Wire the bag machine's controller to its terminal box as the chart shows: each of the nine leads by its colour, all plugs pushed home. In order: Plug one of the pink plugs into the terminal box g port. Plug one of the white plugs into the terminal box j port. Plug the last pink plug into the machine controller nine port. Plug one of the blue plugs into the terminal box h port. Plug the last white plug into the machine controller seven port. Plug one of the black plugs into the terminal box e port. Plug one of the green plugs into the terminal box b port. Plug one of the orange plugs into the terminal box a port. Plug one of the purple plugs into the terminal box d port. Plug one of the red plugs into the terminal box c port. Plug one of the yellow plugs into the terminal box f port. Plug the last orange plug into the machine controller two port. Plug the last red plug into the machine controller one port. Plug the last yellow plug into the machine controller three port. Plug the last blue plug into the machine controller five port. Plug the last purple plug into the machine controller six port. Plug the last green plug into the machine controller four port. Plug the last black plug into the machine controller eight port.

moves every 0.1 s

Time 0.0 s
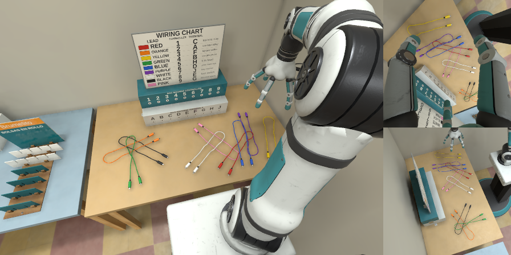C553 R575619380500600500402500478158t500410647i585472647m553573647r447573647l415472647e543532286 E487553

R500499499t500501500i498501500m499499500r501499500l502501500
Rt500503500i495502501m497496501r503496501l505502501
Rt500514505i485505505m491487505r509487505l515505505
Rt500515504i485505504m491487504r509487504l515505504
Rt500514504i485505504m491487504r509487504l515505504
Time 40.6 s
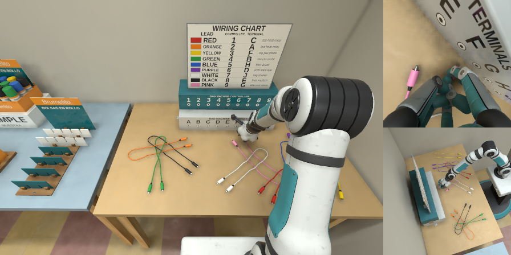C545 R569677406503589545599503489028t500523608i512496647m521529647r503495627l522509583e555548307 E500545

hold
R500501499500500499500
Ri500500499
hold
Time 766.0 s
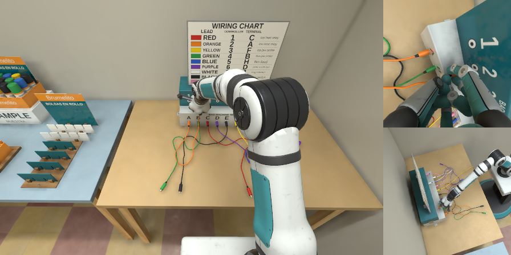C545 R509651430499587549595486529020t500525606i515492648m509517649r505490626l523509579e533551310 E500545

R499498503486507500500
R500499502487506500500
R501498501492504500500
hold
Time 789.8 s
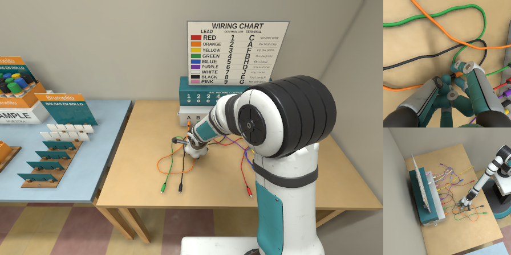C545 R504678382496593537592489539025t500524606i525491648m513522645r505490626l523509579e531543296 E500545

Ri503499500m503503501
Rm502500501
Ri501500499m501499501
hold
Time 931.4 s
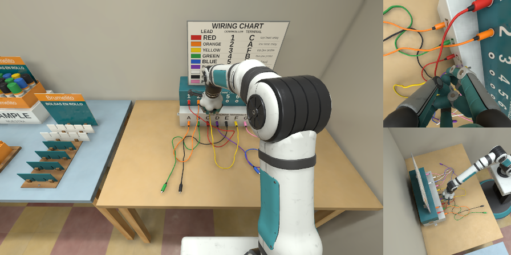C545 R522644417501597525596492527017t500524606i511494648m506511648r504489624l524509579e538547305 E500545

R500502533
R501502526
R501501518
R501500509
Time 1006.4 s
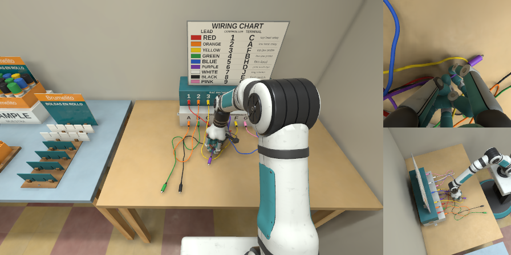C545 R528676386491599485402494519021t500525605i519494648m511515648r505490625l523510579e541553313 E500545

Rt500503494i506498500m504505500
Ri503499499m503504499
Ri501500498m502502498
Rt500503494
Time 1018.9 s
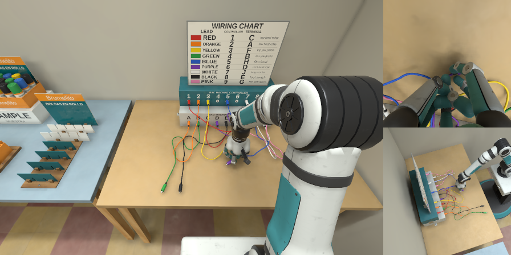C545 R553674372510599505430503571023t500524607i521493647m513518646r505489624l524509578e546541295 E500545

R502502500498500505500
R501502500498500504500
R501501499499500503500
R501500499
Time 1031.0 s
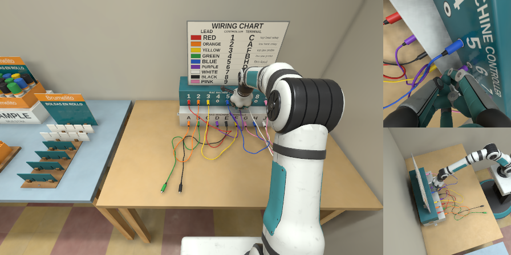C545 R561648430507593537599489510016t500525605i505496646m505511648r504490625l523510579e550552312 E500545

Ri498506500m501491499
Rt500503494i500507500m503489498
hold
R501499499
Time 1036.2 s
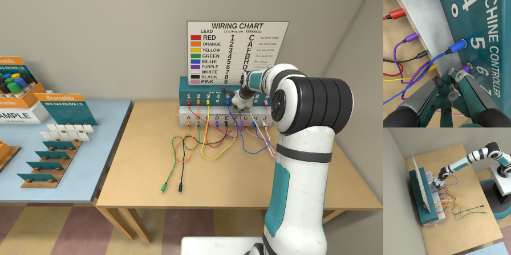C545 R561648430503590543597487519015t500525606i508497648m506508648r505490625l524509579e550550310 E500545

R501498502
R501499502
R501499502
hold
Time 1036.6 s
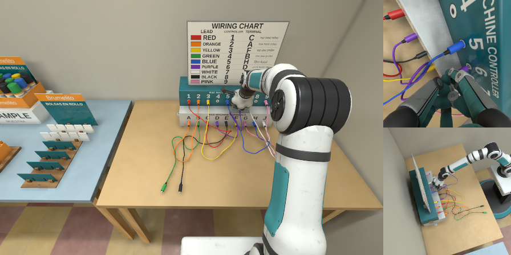C545 R561648431503590543597487519014t500525605i507497648m505508648r504490625l523510579e551551311 E500545

hold
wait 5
R501498502
R501499503500500500500
R501499503499500500500
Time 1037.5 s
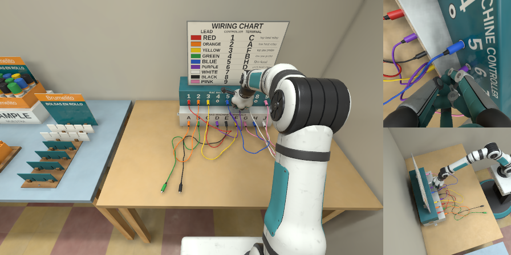C545 R561648431503590542597487519014t500525605i506496647m504507647r504489625l523510579e551551312 E500545

R501499503
R501498504499500500500
hold
R501499503
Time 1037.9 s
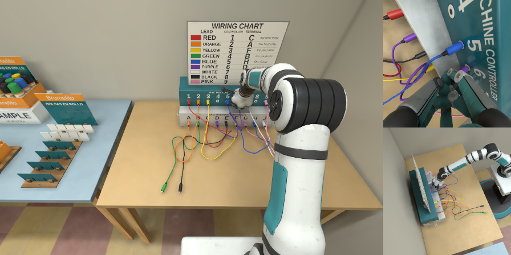C545 R561648432503591541597488520013t500525604i505496647m503507647r504490625l523510579e551552313 E500545

hold
hold
hold
hold
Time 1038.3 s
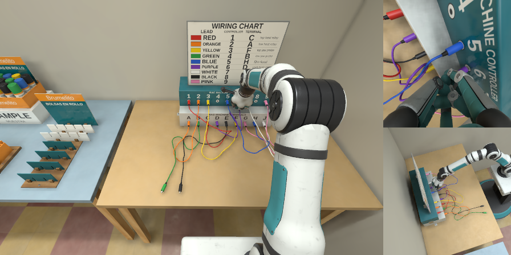C545 R561648432503591541597488520013t500525606i505496647m503506647r504489624l524509579e551552313 E500545

hold
hold
R501498503
hold
R501498504
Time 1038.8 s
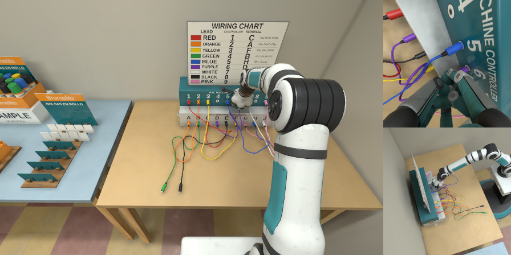C545 R561648433503591541597488520013t500525605i504496647m502506646r504489625l523510579e551552313 E500545

R501498505t500503494i507503501m502500500
R501498505t500503494i509505501
R501498505t500503494i510508501
Ri511508502m506499501r508494488
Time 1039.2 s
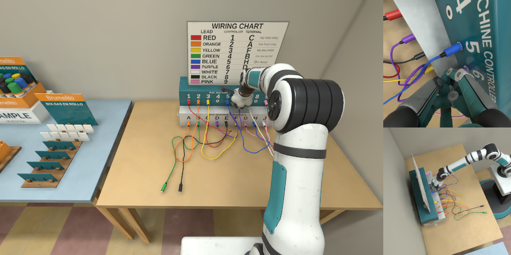C545 R561648433503591540597488520013t500525605i504495644m500508646r504489624l523510579e551553314 E500545

Rt500503494i514507504m510497501
Rt500503494i516506506m512498502r508494488
Ri514507506
Ri512507505m513499503
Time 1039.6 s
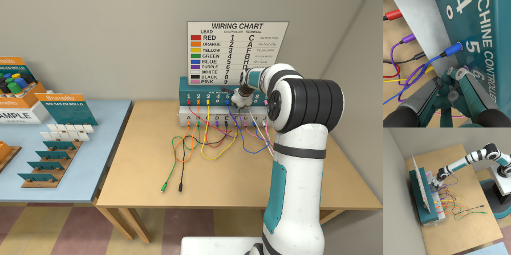C545 R561648433503591540597488520013t500525605i505495645m502508646r505489624l524510579e551553314 E500545

Rt500503495i510508504
hold
hold
R501499505
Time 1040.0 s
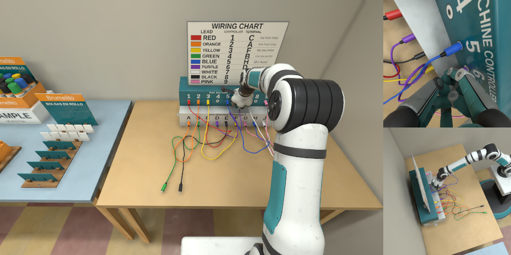C545 R561648433503591540597488520014t500525604i505495645m502508646r504490625l523510579e551553314 E500545

hold
R502499505
R502500503
hold
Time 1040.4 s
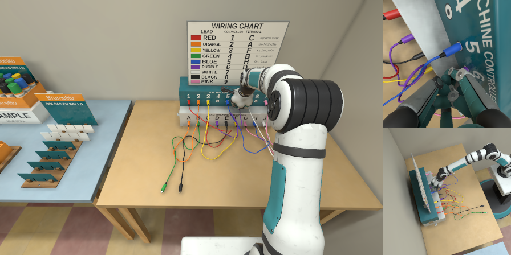C545 R561649434503591541597488520015t500525605i507495646m504509647r504489625l523509579e551553314 E500545

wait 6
R501499504
R501499505
hold
R502499505
hold
hold
R502498502500496500500
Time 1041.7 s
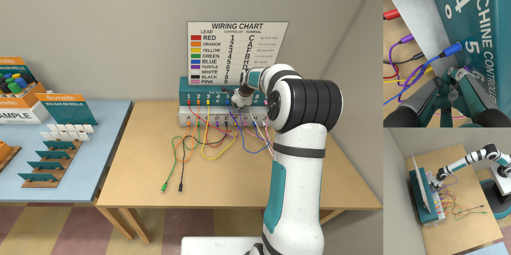C545 R561649434503591540597488521014t500525606i507495646m504508647r504489625l523509579e551553315 E500545

R503498499500493500500
R503498497501495500500
R502498496
R501497496t500503494i497503498m497497498
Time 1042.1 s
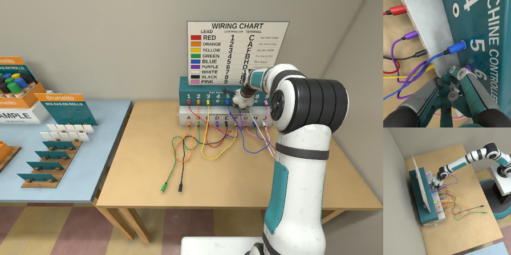C545 R562649432501591541596488526017t500525604i512496649m509509649r504490625l523510579e552552313 E500545

R501497497500500500500t500503494i492504496m493495496r508494488
Ri490505495m490493494
Rt500503494i490506495m496496497
Rt500503495i491507495m501498500
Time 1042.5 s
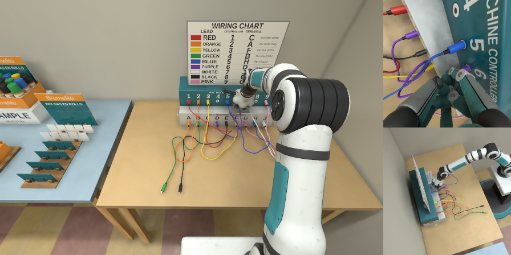C545 R562648431501591541596487527013t500525606i507496647m502507646r505489624l524509579e551552312 E500545

Ri491508494m504499501
Ri492508494m506498501
Rt500503494i493508494m508496501
Ri494508495
Ri496508495m503497500
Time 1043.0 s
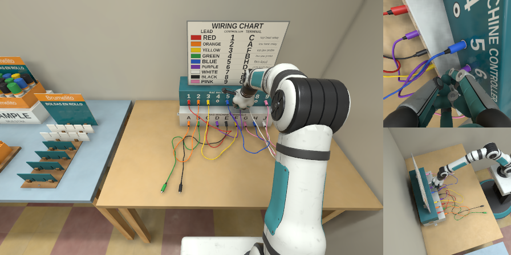C545 R562648431501591541596487527015t500525605i507498647m505509648r505490625l523510579e551552312 E500545

Rm500498499
Rt500503495i497507496
hold
Ri507501501m505504500
Rt500503494i507500501m506504501
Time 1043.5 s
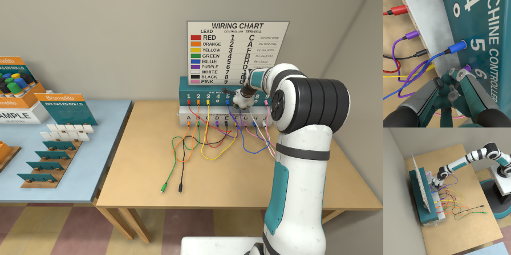C545 R562648431501591541596487527016t500525605i508498646m505510648r505490625l523510579e551552312 E500545

Ri507500501m505504500r507494488
Ri507500500m505505500
Ri507500500m504505500
Rt500503495i507499500m504505500
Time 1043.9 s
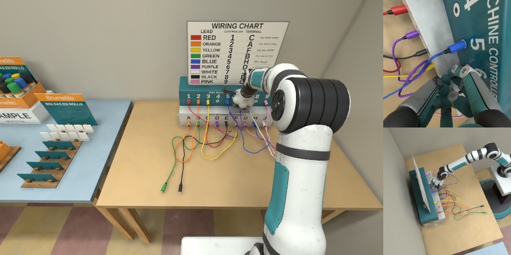C545 R562648431501591541596487527021t500525606i514496646m511516648r505489624l524509579e551552312 E500545

Ri507499500m504505499
Ri507499500m504505499
Rt500503493i506498500m504505499
Ri506498499
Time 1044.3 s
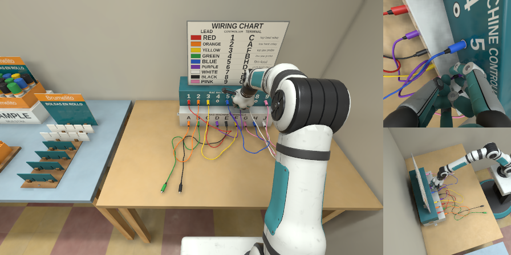C545 R562648431501591541596487527025t500525604i520494645m515521647r504490625l523510579e551552312 E500545

Ri506498499
Ri506498499
Rt500503494i509498501
Rt500503494i505499502
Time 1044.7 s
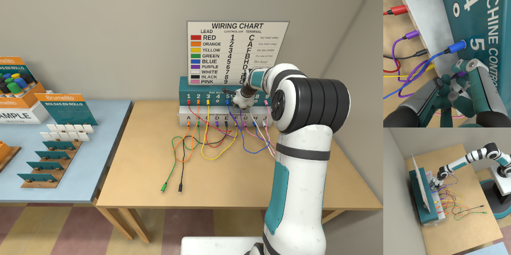C545 R562648431501591541596487526027t500525604i527492644m517523647r504490625l523510579e551552312 E500545

R500495496t500503495i501500502
R500486491499500500500
R500478482496499500500t500503495
R499476471491498500500i498500501
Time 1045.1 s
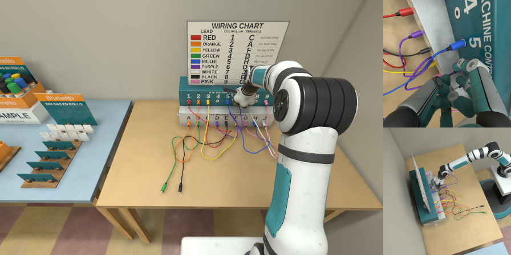C545 R561643427500592539595488527027t500525606i528492646m517523647r504489624l524509579e551549308 E500545

R495479464489495500500
R488483464490489500500
R481488466492483499500
R477491470494479499500r508494488
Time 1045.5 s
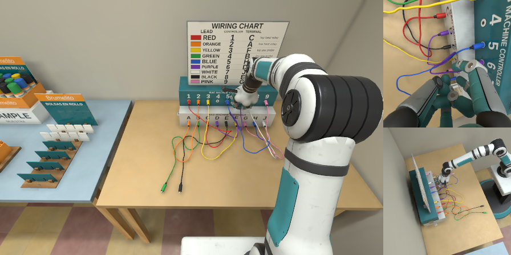C545 R556636412497597525590492543027t500525606i527491647m517523647r504489624l523509579e549544300 E500545

R476493473495477499500r508494488
R475494475495477499500t500503494
R473495477496477499500
R472498481496476499500t500503495
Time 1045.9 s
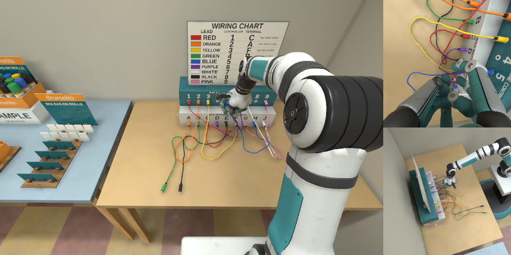C545 R544634401491598517569494572027t500525606i527491647m517523647r504489624l523509578e547541294 E500545

R470500486497475498500
R469502490498475498500
R468503490498475499500
R468503491499475499500
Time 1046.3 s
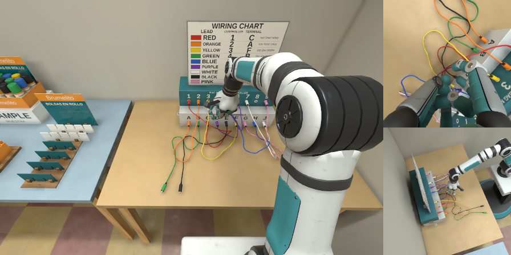C545 R530635396489599509537495593028t500524608i527491647m517523647r505489624l524509578e544541294 E500545

R467502492499475499500
R467502491499475499500
R467503492499475499500
R467503492499475499500t500503494
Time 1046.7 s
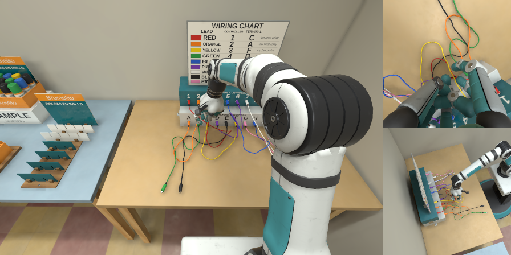C545 R515636393489599504499496600027t500525606i527491647m517523647r504489625l523509579e539542295 E500545

R467503492500475498500
R468504492500474498500t500503494
R469507493500474499500
R470510495500473499500
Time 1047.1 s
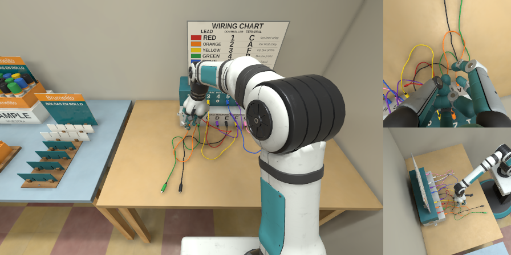C545 R501639390491600499460497592027t500524607i527491647m517523647r505489624l524509578e534543298 E500545

R471512496500473499500
R472514496500472500500
R473515497501472500500
R473516497501472499500
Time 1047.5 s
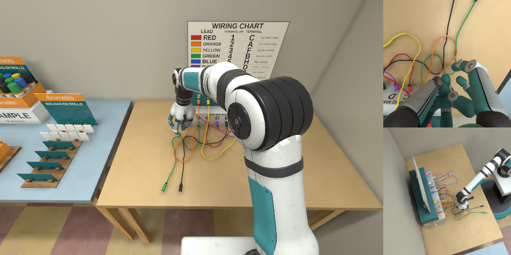C545 R488645389494600496426498567027t500525605i527491647m517523647r504489625l523509579e528547302 E500545

R473515497501473499500
R473514496501474500500
R477512496501476500500
R483509497501482500500
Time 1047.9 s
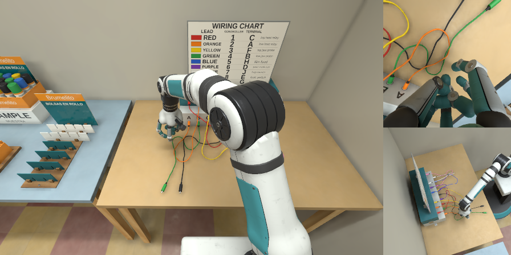C545 R476652387497600495405499533027t500525606i527491647m517523647r505489624l523509578e522551306 E500545

R489505498501488501500
R496502499
R500500499500499500500
hold
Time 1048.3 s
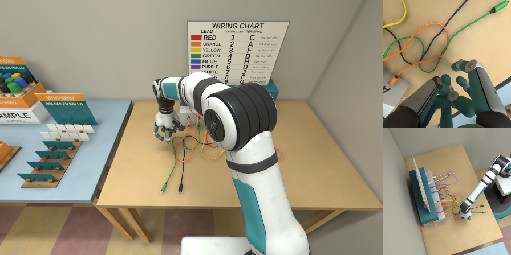C545 R473654387497600496402498522027t500525606i527491647m517523647r505489624l523509579e520553307 E500545

hold
hold
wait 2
R499502488499498501500
R498505476498496502500
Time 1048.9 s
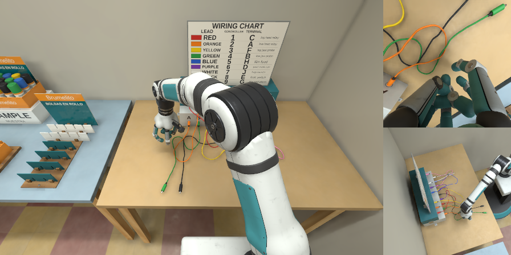C545 R473655384496600494402498520027t500524607i527491647m517523647r505489624l524509578e520552306 E500545

R496508465497495502500
R496511457495494502500
R495513453495493502500
R495512453495492503500
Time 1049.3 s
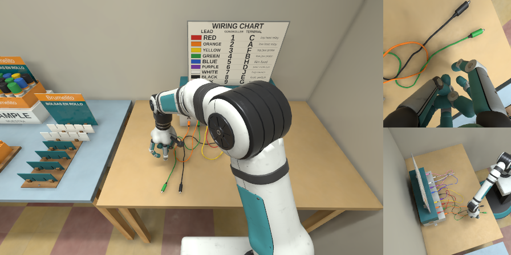C545 R470660365494599488401496511027t500525605i527491647m517523647r505489625l523509579e521547299 E500545

R495511457495493503500
R496509463495494502500
R497507472496496501500
R499505481498497501500
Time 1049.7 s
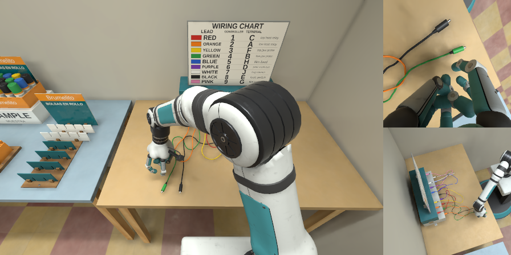C545 R468664351493598481400493503027t500525606i527491647m517523647r505489624l523509578e521545294 E500545

R500502490
hold
R501498499499500500500
hold
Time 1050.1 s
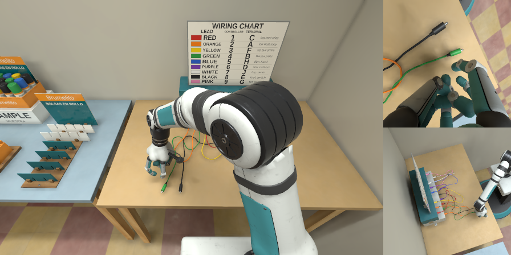C545 R468665349493598480400493502027t500525605i527491647m517523647r505489625l523509579e521544294 E500545

hold
hold
Ri494502501m496495500
Rm496495501
Ri494502501
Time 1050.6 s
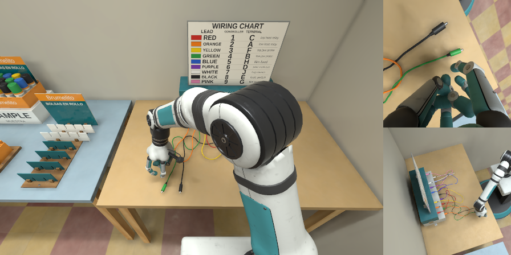C545 R468665349493598480400493502025t500525606i523493648m514520647r505489624l523509578e521545294 E500545

Ri494502500m496495500
Ri494502500m496495500
Ri493502499m496495500
Ri492502498m496494499
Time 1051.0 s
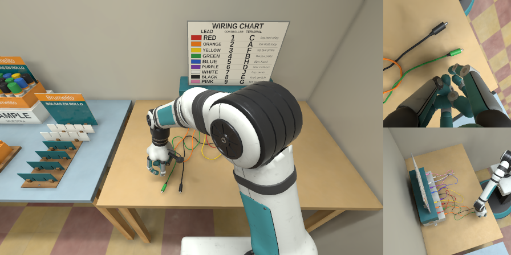C545 R468665349493598480400493502020t500525605i516495648m510515648r505489625l523509579e521545294 E500545

Rm496495499
Rm497496499
hold
hold
Ri506498500m504505500
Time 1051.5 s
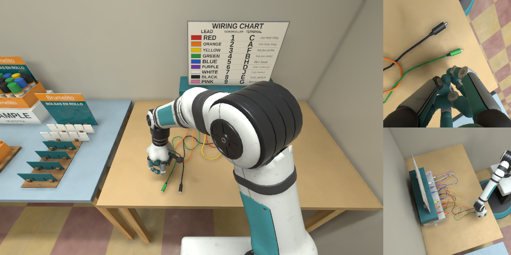C545 R468665349493598480400493502017t500525605i511496646m507510647r505489625l523509579e521545294 E500545

hold
Rt500503494i507498500m504505500r508494488
Rt500503494i506498500m504505500
Ri506498500m504505500
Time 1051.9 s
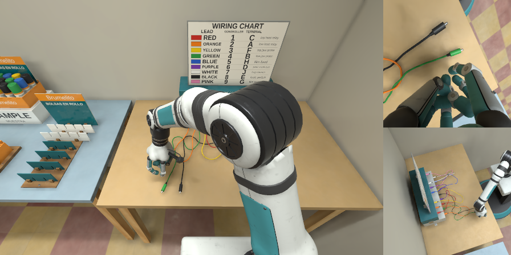C545 R468665349493598480400493502021t500525605i519493646m512516647r505490625l523510579e521545294 E500545

Rt500503494i507498500m504505499
Rt500503495i508498501m504506500
hold
hold
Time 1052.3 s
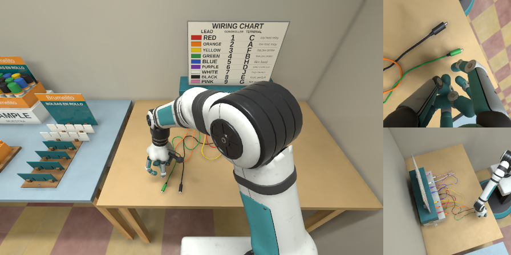C545 R468665349493598480400493502026t500524607i526491647m516522646r505489625l524509579e521545294 E500545

R506507496497501501500
R512516492494503502500
R515521491492504503500
R514521491492504503500t500504493
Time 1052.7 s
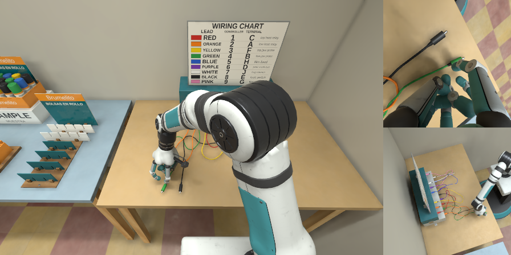C545 R472672346489595472401490507027t500525605i527491647m516523647r505489625l523509579e521546297 E500545

R509519493495503502500
R504515495498501501500t500503494
R501509496t500503494
R500504496t500503494
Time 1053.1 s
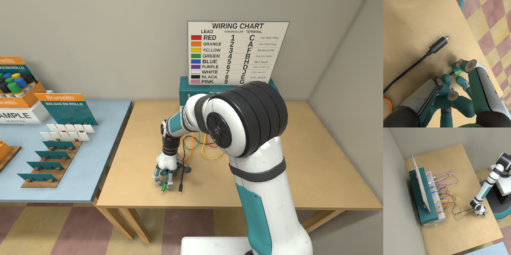C545 R474678344487594469401489510027t500525606i527491647m516523647r505489625l523509579e520548301 E500545

R499501496
R499500496
hold
hold
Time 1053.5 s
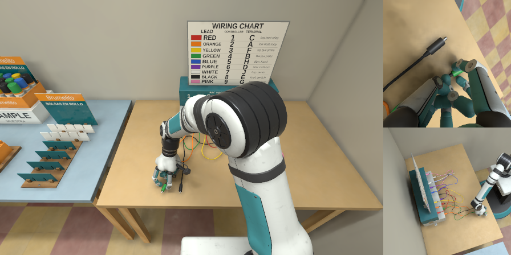C545 R473678343487594469401489509027t500524607i527491647m516523647r505489624l524509578e520548300 E500545

hold
hold
hold
R502499499
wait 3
Ri494502501m496495500
